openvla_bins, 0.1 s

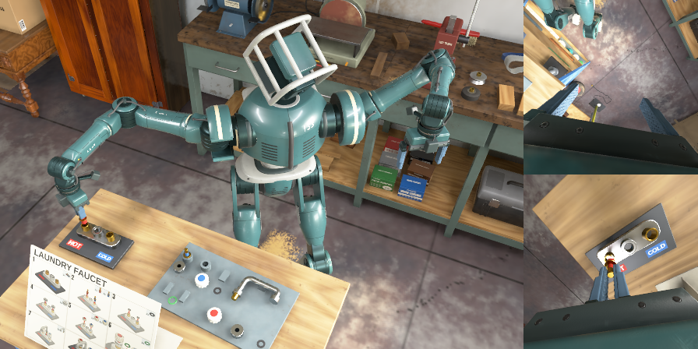R -588 125 1634, 1 69 73, 71 51 -49, 11. L 468 -39 1499, 1 69 72, 98 -13 12, 110. Base. Camera 1384, -1 -69 -72

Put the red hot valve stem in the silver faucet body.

127 129 129 128 128 128 0 128 128 128 128 128 128 255 128 128 128
